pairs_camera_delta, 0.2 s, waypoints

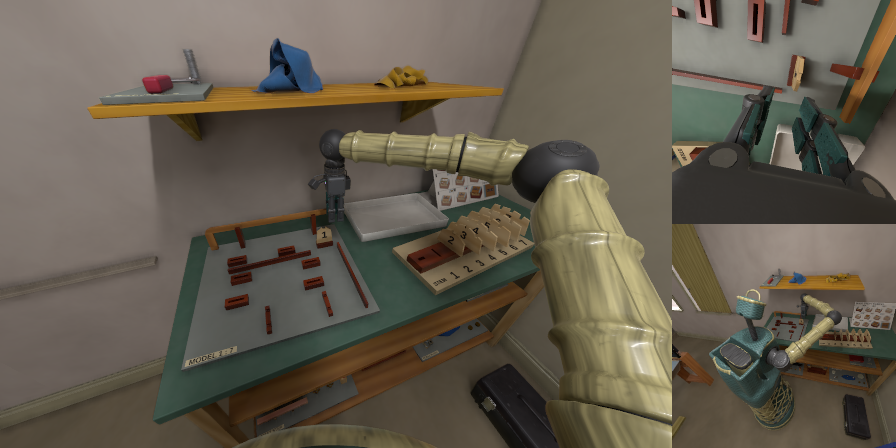R -4 -37 775, 0 82 58, -18 -57 80, 36. Base. Head 1 36. Camera 1484, 0 -81 -58

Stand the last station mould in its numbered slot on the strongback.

position x=-35 y=+14 z=+15 rotation rx=+0.5 ry=-5.3 rz=-3.8 | base forward=+0 left=+0 turn_left=+0.0 | head pan=-0.1 tilt=+0.0
